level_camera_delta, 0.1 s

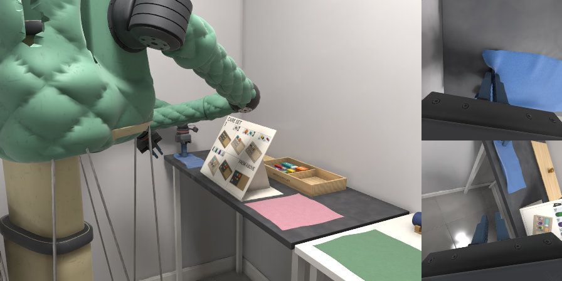R -245 429 1679, 37 76 53, 80 -55 24, 16. L -151 524 2022, 2 100 -3, 44 -3 -90, 6. Base. Camera 537, 0 21 98, 100 1 0

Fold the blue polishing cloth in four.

R500500500 L501502499500500500501
